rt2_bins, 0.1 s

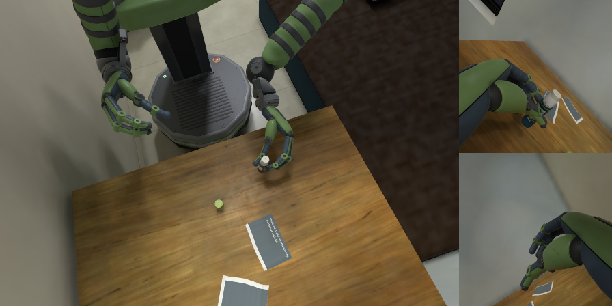R 626 -90 279, 77 59 -24, 62 -63 47, 44, tips 15 11 146, 23 70 143, 6 70 143. L 737 118 98, 65 -66 -37, -69 -72 6, 20, tips 15 -26 147, 24 -60 144, 6 -61 144. Camera 934 27 720, -38 2 -93, 30 95 -10

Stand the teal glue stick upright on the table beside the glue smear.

0 128 128 128 128 128 128 160 128 128 128 128 128 128 128 128 128 128 128 120 131 124 129 244 128 128 128 128 128 128 128 128 128
